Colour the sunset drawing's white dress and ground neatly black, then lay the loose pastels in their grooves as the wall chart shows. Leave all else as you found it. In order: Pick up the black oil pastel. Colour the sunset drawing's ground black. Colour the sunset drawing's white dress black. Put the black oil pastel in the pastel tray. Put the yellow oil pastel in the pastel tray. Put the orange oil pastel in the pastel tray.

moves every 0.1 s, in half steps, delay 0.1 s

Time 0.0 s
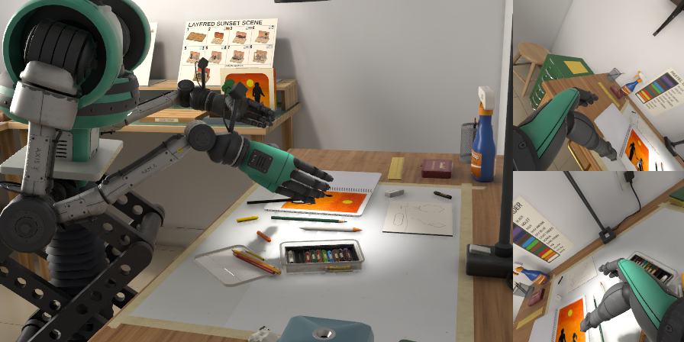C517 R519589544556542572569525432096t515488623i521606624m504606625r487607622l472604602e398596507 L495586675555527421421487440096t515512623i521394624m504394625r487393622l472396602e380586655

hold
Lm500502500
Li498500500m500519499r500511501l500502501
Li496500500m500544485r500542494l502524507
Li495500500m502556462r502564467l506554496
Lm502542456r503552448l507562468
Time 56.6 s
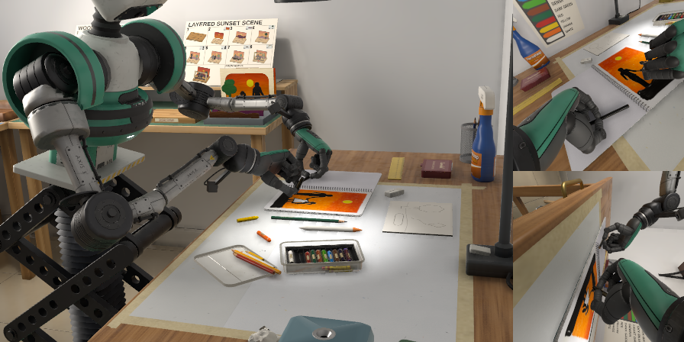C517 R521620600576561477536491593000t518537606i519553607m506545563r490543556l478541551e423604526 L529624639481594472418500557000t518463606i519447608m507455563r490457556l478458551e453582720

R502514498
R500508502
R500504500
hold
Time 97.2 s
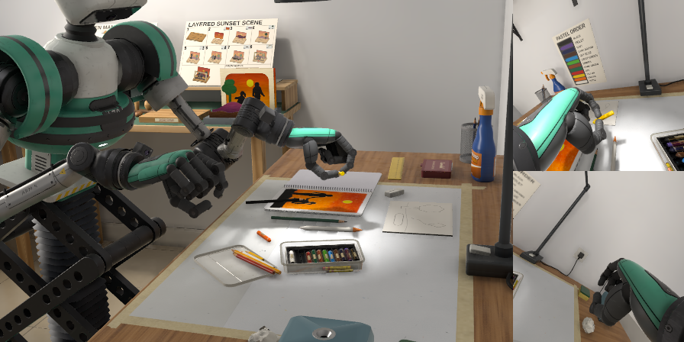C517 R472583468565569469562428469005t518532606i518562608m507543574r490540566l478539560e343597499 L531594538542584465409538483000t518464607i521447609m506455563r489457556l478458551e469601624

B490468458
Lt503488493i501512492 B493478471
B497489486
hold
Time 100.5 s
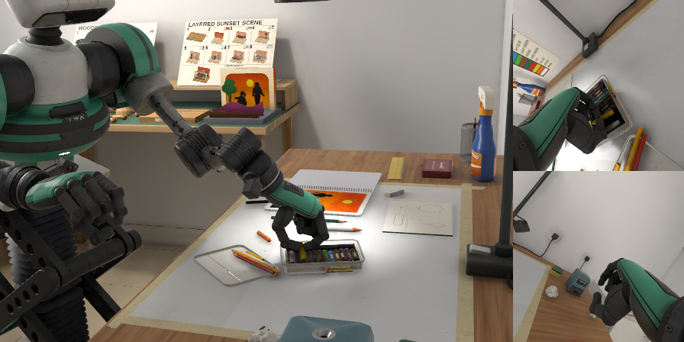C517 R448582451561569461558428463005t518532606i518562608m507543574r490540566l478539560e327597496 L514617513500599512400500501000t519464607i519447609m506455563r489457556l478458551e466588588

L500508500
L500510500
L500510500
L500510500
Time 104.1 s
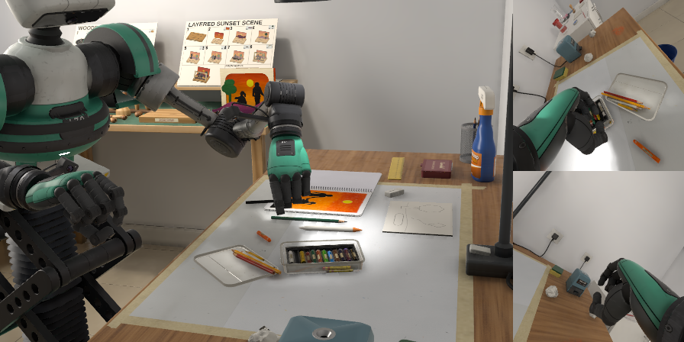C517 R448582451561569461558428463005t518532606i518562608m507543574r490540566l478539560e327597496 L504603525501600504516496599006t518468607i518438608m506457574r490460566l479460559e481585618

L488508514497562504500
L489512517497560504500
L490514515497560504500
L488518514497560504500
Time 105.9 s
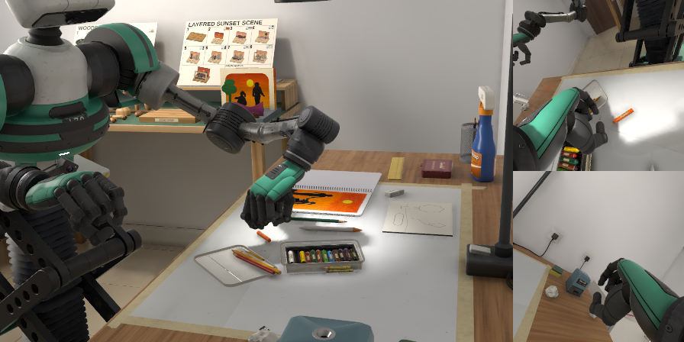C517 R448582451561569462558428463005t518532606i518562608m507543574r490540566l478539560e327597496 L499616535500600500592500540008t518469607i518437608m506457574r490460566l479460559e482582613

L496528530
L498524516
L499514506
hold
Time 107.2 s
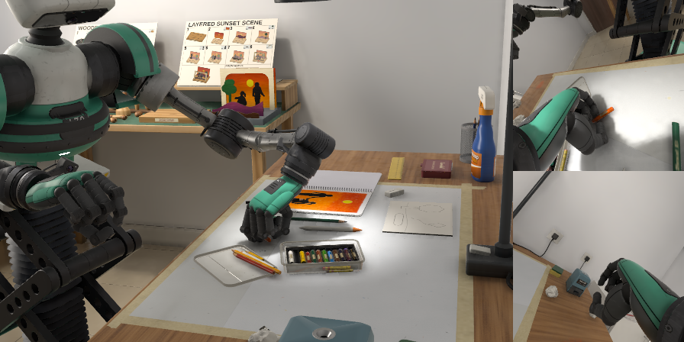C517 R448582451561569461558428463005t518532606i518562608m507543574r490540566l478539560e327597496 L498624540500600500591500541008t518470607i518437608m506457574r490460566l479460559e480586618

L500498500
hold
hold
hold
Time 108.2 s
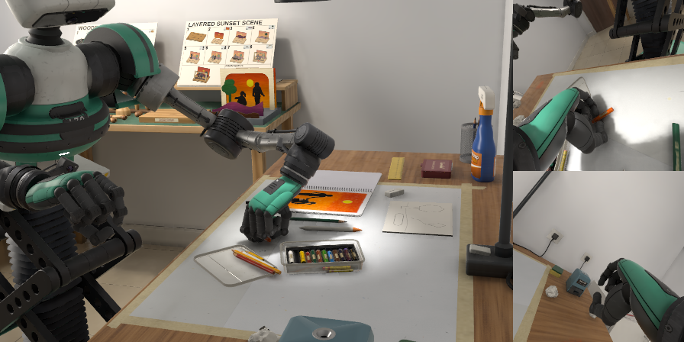C517 R448582451561569461558428463005t518532606i518562608m507543574r490540566l478539560e327597496 L498624541500600500591500541002t518465607i519441608m506457574r490460566l479460559e480586618

L498500502t500499500i500505500
L498500502t500499500i501505500
Lt500497500i501505500
Lt500498498i500503498r500500499
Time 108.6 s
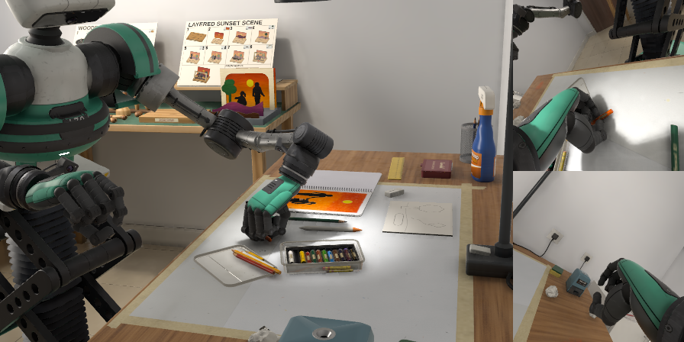C517 R448582451561569461558428463005t518532606i518562608m507543574r490540566l478539560e327597496 L497624541500600500591500541000t518465607i519445609m506457574r490460566l479460559e480586619

L500502502t501494495i501506495m500500497r500500497l500500498
Lt501490493i502509493
Lm500500497r500500497l501500497
Lt501491496i502510495m500500497r500500497
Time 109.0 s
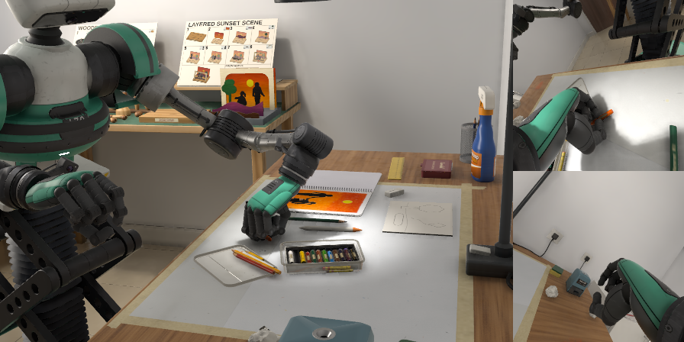C517 R448582451561569461558428463005t518532606i518562608m507543574r490540566l478539560e327597496 L497624541500600500591500541000t518463605i520446607m506457571r490460564l479460558e480586619

Lm500500497l501499498
Lm500500497r500500497l500500498
Lm500500497l500500498
L500496500m500500497r500499497l500500498
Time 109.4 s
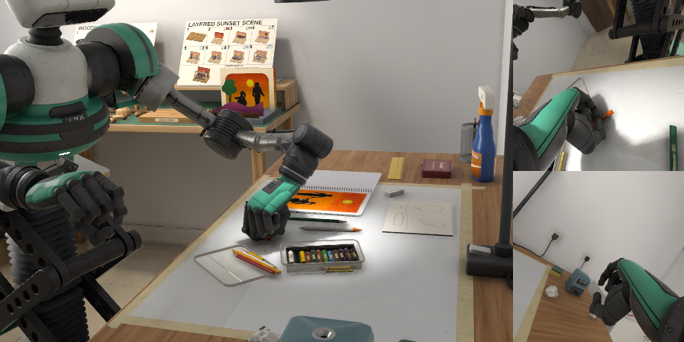C517 R448582451561569461558428463005t518532606i518562608m507543574r490540566l478539560e327597496 L497624541500600500591500541000t518463605i519447608m506456567r490460560l479460555e480586619

L500486500
L500472498m500500497r500499497l500499498
L501464496
L503458492500492500500
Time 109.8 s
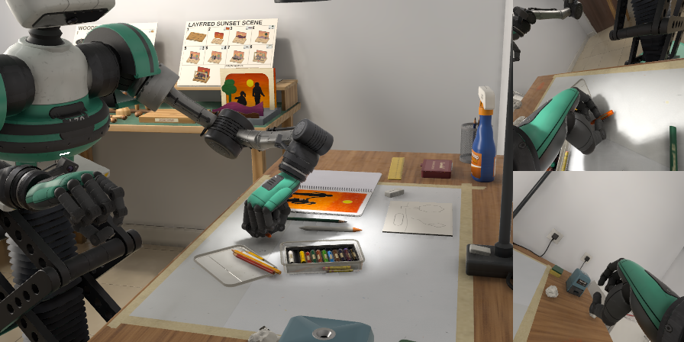C517 R448582451561569461558428463005t518532606i518562608m507543574r490540566l478539560e327597496 L498619541500600500591500541000t518463605i519447608m507456564r490459557l478459552e481585618

L506452489500476500500m500499499r500499499l500499499
L506450485500460498500
L509452481500448498500
L509458479499440496500r499499499
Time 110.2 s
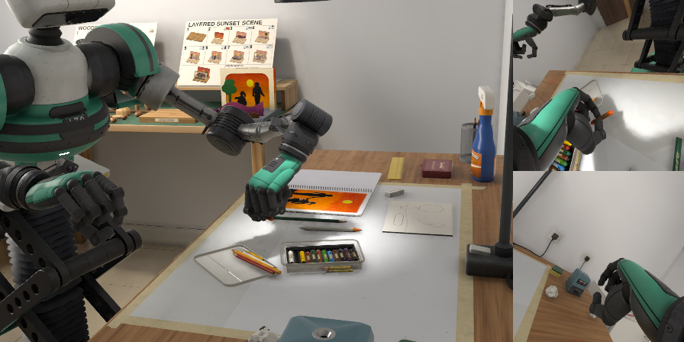C517 R448582451561569461558428463005t518532606i518562608m507543574r490540566l478539560e327597496 L499609538501600501577499564000t518463605i519447608m507456563r490458556l478458551e482584620

L510466477497436495500
L511474477497436495500
L511480477495436495500
L511482477495436495500
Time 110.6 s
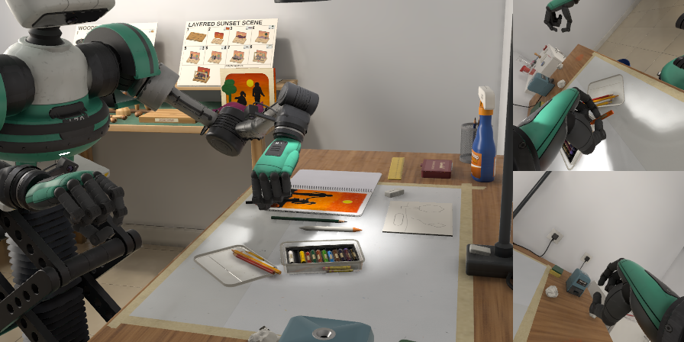C517 R448582451561569461558428463005t518532606i518562608m507543574r490540566l478539560e327597496 L502603533504600499539499592000t518463605i519447608m507456563r490457556l478458551e480586625

L509488479495436495500
L510490477495438495500
L510494477494438497500
L510494475496436497500
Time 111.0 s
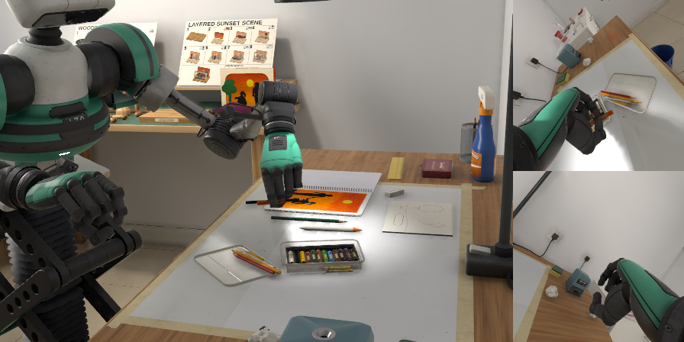C517 R448582451561569461558428463005t518532606i518562608m507543574r490540566l478539560e327597496 L504601529506600498500502600000t518463605i519447608m507456563r490457556l478458551e478589626

L510498477498436500500
L510500477500436500500
L510502477502436500500
L512504475502436500500
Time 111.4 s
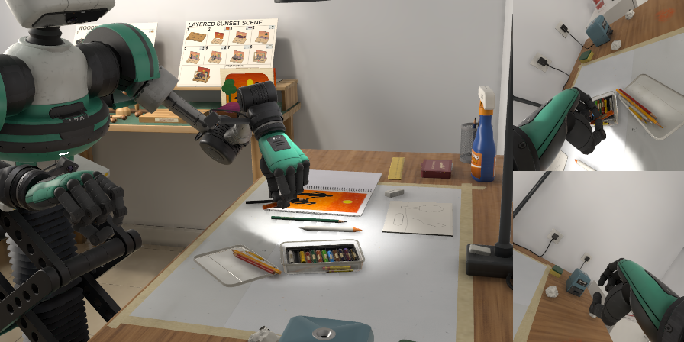C517 R448582451561569461558428463005t518532606i518562608m507543574r490540566l478539560e327597496 L506601524506600499454503589000t518463605i519447608m507456563r490457556l478458551e476591619

L512506475504436501500
L511510477506436501500
L510512477506436499500
L510516477508436499500e492482434
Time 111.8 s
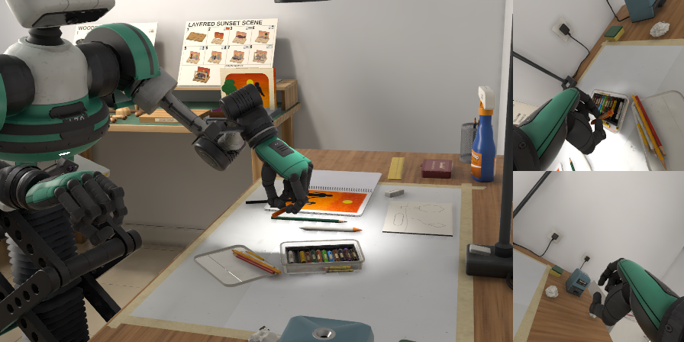C517 R448582451561569461558428463005t518532606i518562608m507543574r490540566l478539560e327597496 L508602519503600504419501558000t518463605i519447608m507456563r490457556l478458551e474591606

L509518479508436499500e505464440
L511522481507436497500t502491496i502510493e508458445
L511526483505440495500e495470443
L506528487505448495500
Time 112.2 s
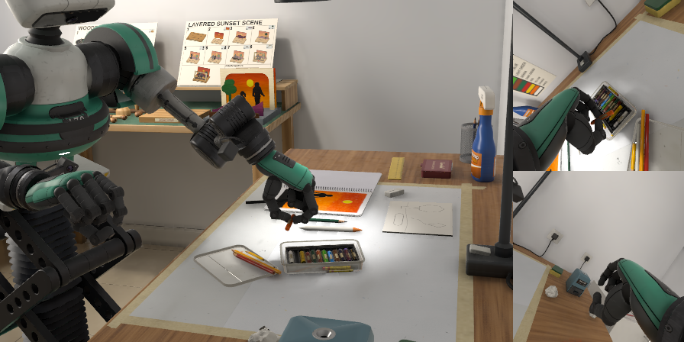C517 R448582451561569461558428463005t518532606i518562608m507543574r490540566l478539560e327597496 L511608514501600510401500510000t518463605i520447608m507456563r490457556l478458551e474584594

L503524490503462496500
L503518494503476496500
hold
L500502500500498500500
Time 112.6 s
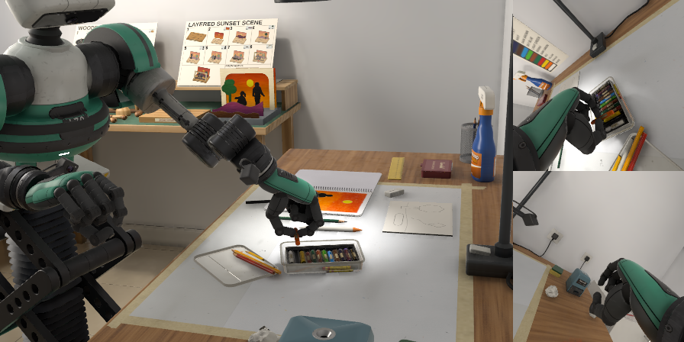C517 R448582451561569461558428463005t518532606i518562608m507543574r490540566l478539560e327597496 L511611513500599512400502490000t518463606i520447608m507456563r490457556l478458551e471582587

hold
hold
hold
L498512502
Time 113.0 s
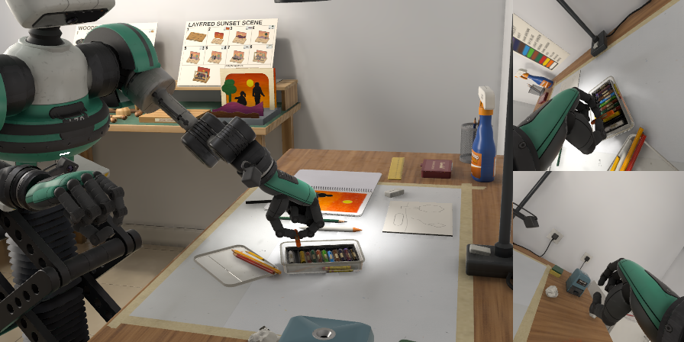C517 R448582451561569461558428463005t518532606i518562608m507543574r490540566l478539560e327597496 L511612512500599511400501490000t518463606i520447608m507456563r490457556l478458551e471582587

L496526501
L496530501
L498522500
L500512500
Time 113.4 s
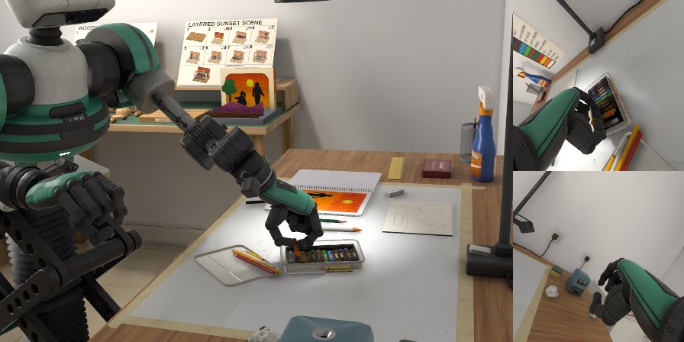C517 R448582451561569461558428463005t518532606i518562608m507543574r490540566l478539560e327597496 L511617513500599512400501490000t518463606i520447608m507455563r490457556l478458551e470584588

hold
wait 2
L500504500
L500508500
L500510500
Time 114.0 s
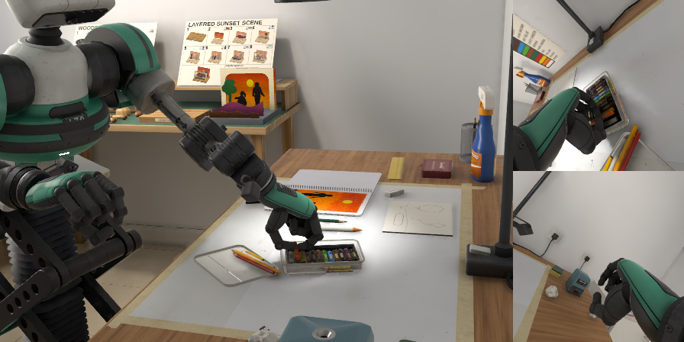C517 R448582451561569461558428463005t518532606i518562608m507543574r490540566l478539560e327597496 L511618513500599512400501490000t518463606i520447608m507455563r490457556l478458551e469585588

L500510500
L498510500
L500498500
L500498500
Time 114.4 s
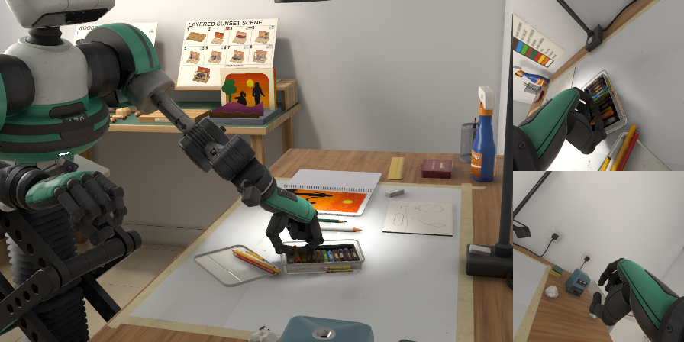C517 R448582452561569461558428463005t518532606i518562608m507543574r490540566l478539560e327597496 L511619513500599511400501490000t518463605i520447607m507455563r490457556l478458551e469585588

L500500500
Lt502491497i501510493
hold
hold
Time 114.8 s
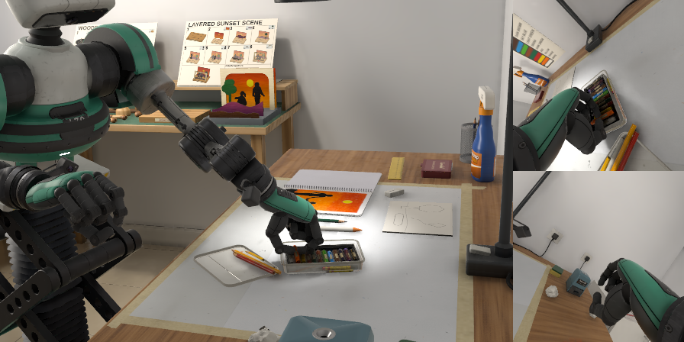C517 R448582451561569461558428463005t518532606i518562608m507543574r490540566l478539560e327597496 L511619513500599511400501490000t519463606i520447608m507455563r490457556l478458551e469585588

hold
L500498500t502493497i501509494
Lt500497499i500503498
L500496500t500501500i500499500
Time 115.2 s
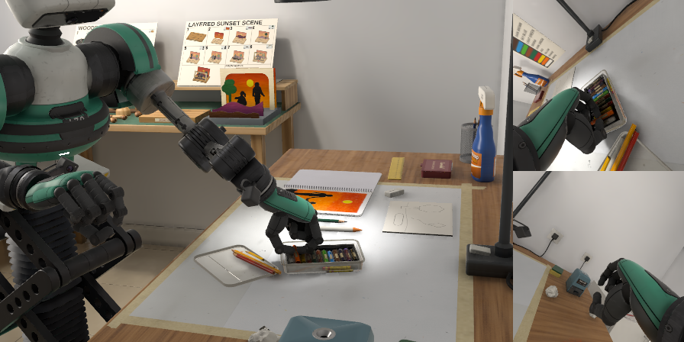C517 R448582451561569461558428463005t518532606i518562608m507543574r490540566l478539560e327597496 L511619513500599512400501490000t519464606i520447608m507455563r490457556l478458551e469585588

Lt500501500i500499500
Lt500502500i500498500
L500494500t500503500i500498499
L498474500t500505500i500495499m500500501r500500501l500500501
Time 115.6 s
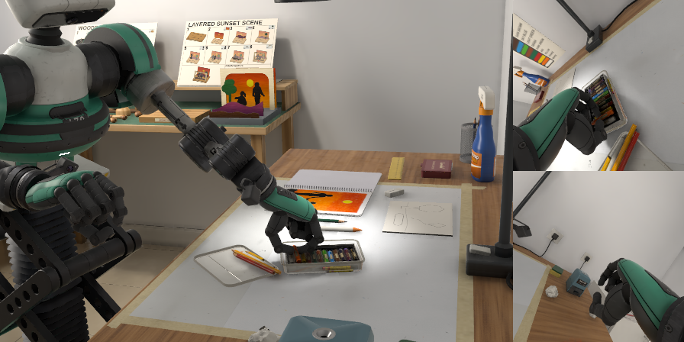C517 R448582451561569461558428463005t518532606i518562608m507543574r490540566l478539560e327597496 L511619513500599511400501490001t518466606i520445608m507455563r490457556l478458551e469585588

L498454500t499503500i499494500m500501505r500500503l501502503
L500448500t499500500m500500506r500501504l500501503
L500452500m500500506r500502507l501502505
L500470500i499499500m500500506r500500504
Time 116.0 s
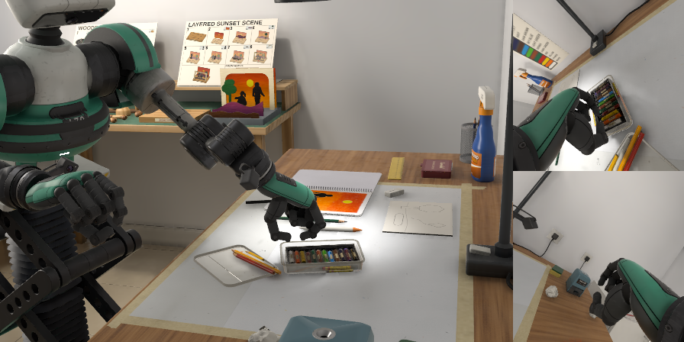C517 R448582451561569461558428463005t518532606i518562608m507543574r490540566l478539560e327597496 L511610513500599511400501490006t518469606i519439608m506456568r490458559l478460554e471582587

Lm500501505r500499504l500500503
L500498500r500500502l500500502
L500498500r500500502
hold
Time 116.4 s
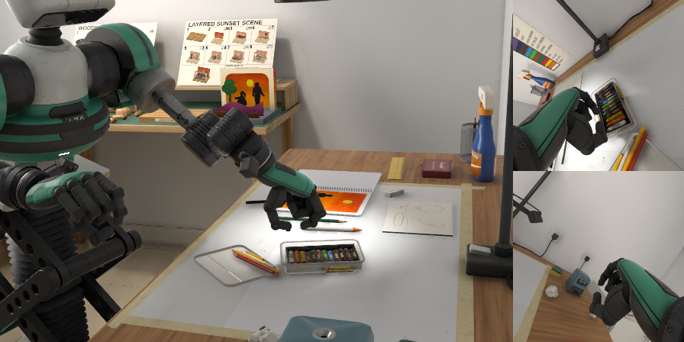C517 R448582451561569461558428463005t518532606i518562608m507543574r490540566l478539560e327597496 L511607512500599512400501490005t518468606i518438608m507457573r490459565l478460558e471581587

Lr500501501l501500501
Rt499494501i499506500 L500500500498504502500t499506501i499495500
Rt499489501i499511500 L500502500491512507500t499511501i499489500r500501501
Rt497485501i498516500 L503500505482522513500t497516501i498484500
Rt498485507i498517508 L508496511471532516500t497515507i498483508e530518571
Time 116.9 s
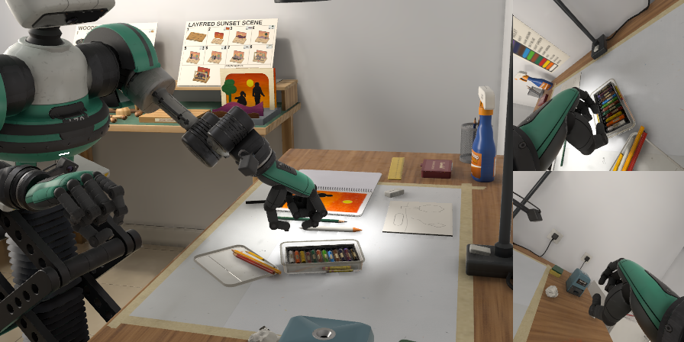C517 R448582451561569462558428463017t517525607i517570608m507544574r490540566l478539560e327597496 L511608512497600507400498496017t517475607i517431608m507457574r490460566l479460559e472584591

Rt497488507 L520484527462538512500t498512507e535524602
Ri499506507 L533472551453540503500t500507506m500500501e521536627
Rt500495503 L545464576453536487500t500504503i500498502e501546642
L552460597460530472500
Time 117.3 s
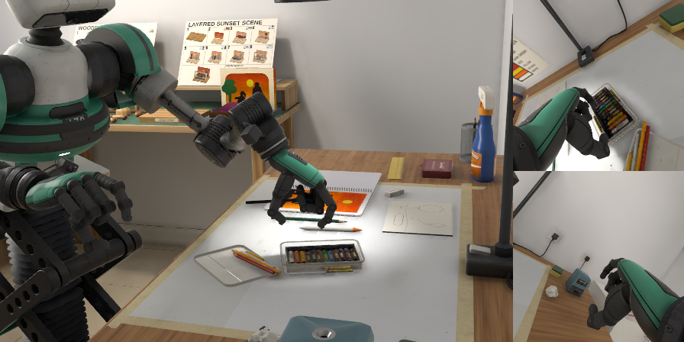C517 R448582451561569462558428463038t514511614i515584616m507544574r490540566l478539560e327597496 L516604519491598481403496525038t515490614i515416616m507457574r490460566l479460559e476590615

Rt501499501 L552460611467522461500t500501501
L547460618475516454500
L536462621483512449500
L526460619492510444500
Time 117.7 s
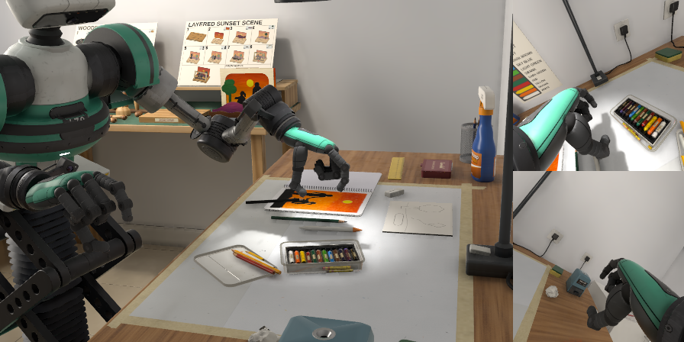C517 R448582451561569462558428463040t515509615i515584617m507544574r490540566l478539560e327597496 L528594545518589458414535536040t515491616i515415616m506457575r490460566l479460559e471592649

L514458611497508439500
L499456599503508440500
L489460575506508448500
L487470549506506462500
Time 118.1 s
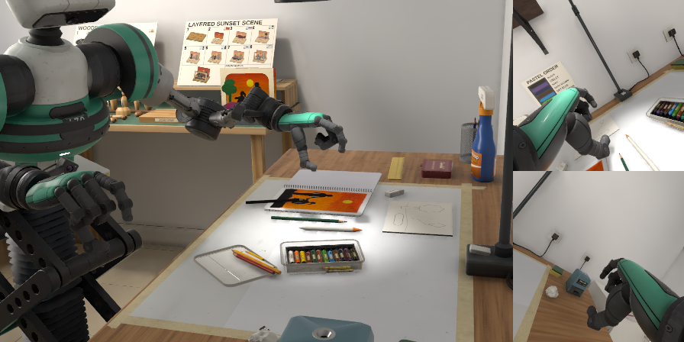C517 R448582452561569462558428463040t515509615i515584617m507544574r490540566l478539560e327597496 L531586564548576456434564540040t515491616i515415616m506457575r490460566l479460559e459583674

L492484527503502478500
L498494512501500490500
L501498504
hold
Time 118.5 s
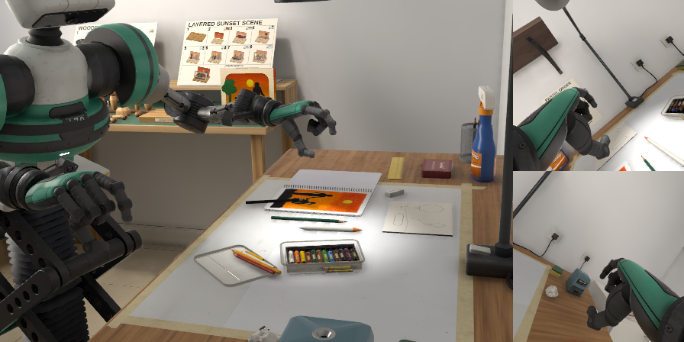C517 R448582451561569461558428463040t515509615i515584617m507544574r490540566l478539560e327597496 L530582569558569457445572542040t515491616i515415616m507457575r490460566l479460559e454583677

hold
hold
hold
hold
